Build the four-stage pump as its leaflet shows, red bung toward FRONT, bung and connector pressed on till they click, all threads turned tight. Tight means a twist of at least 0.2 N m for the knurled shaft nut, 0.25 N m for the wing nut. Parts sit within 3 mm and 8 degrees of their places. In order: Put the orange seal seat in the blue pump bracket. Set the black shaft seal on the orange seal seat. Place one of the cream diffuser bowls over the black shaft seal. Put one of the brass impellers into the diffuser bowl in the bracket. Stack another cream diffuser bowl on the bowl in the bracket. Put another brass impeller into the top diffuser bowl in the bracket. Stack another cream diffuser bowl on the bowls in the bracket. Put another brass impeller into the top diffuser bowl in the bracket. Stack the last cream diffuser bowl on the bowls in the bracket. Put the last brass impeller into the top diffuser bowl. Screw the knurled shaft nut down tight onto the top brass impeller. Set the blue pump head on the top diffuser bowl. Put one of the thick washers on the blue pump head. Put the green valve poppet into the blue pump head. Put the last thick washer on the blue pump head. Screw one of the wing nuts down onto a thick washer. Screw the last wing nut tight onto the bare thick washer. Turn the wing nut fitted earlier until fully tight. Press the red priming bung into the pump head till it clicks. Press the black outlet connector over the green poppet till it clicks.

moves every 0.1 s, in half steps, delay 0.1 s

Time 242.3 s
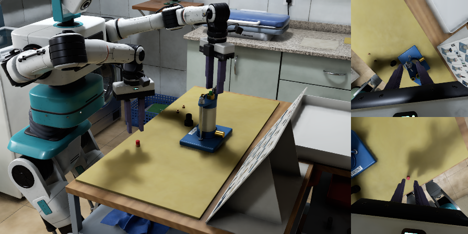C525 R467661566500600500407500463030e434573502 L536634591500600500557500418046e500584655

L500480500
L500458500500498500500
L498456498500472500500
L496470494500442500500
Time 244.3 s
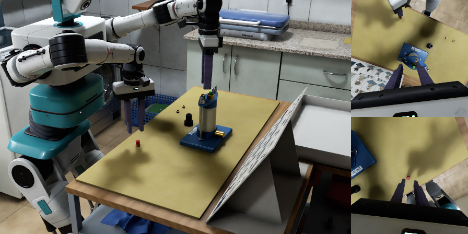C525 R467661566500600500407500463030e434573502 L526623574500600500485500599046e493575638

L492504484500410500500
L494506486500410500500
L492518486500424500500
L492532488500444500500
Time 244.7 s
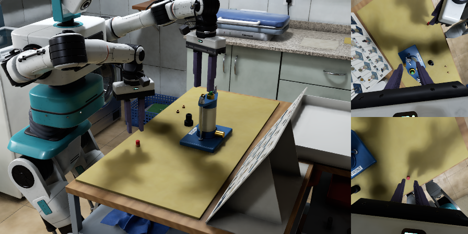C525 R467661566500600500407500463030e434573502 L524624570500600500425500566046e491575635

L496540492500468500500
L500542498500488500500e508510508
L500528500
hold
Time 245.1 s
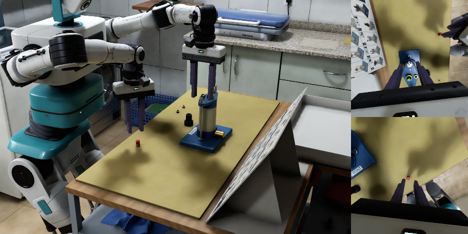C525 R467661566500600500407500463030e434573502 L523633568500600500410500543046e492577636

hold
L500500500500500500460
L500500500500500500460
L500500500500500500460
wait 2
